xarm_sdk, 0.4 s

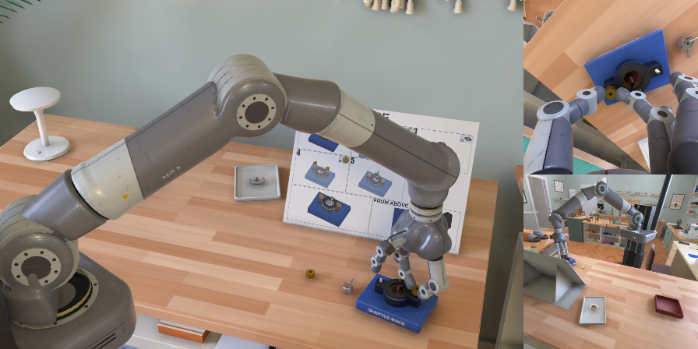R 656 -271 79, 0 0 -100, 29 96 0, 14, tips 0 -20 175, 30 94 177, 0 17 178, -30 94 176. Base. Camera -292 -786 1013, 60 59 -54, 69 -73 -3
arm.set_servo_cartesian([656.1, -270.7, 79.3, 179.9, 0.2, 163.0])
arm.set_gripper_position(78)
arm.move_thumb(0.0, -20.2, 175.3)
arm.move_index(30.3, 94.0, 176.6)
arm.move_middle(0.0, 17.1, 177.6)
arm.move_ring(-30.3, 94.2, 176.0)
base.move(0.0, 0.0, 0.0)

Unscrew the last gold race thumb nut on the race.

arm.set_servo_cartesian([655.7, -270.5, 81.7, 180.0, -0.1, 211.2])
arm.set_gripper_position(3)
arm.move_thumb(0.0, -19.3, 175.3)
arm.move_index(30.3, 94.1, 176.5)
arm.move_middle(0.0, 15.0, 177.6)
arm.move_ring(-30.3, 94.3, 175.9)
